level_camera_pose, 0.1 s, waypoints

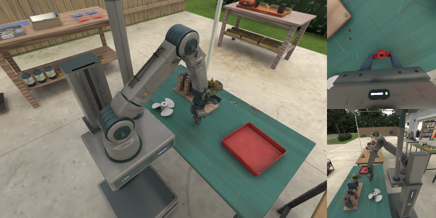R 193 782 679, 1 100 0, 19 0 -98, 49. Base. Camera 1590, -1 71 71, 100 1 0
R548696420501600500519500402049 B500500500

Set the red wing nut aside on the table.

R548704419501600500519500402043
